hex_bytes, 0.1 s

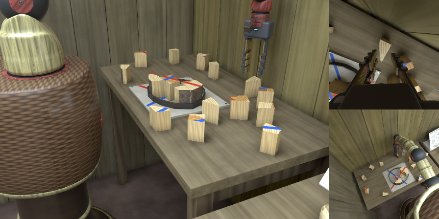R 327 380 1100, -1 100 0, 78 1 -63, 40. Base. Camera 497, -1 44 90, 100 1 0

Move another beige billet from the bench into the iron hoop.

800800800800800800B17800800800
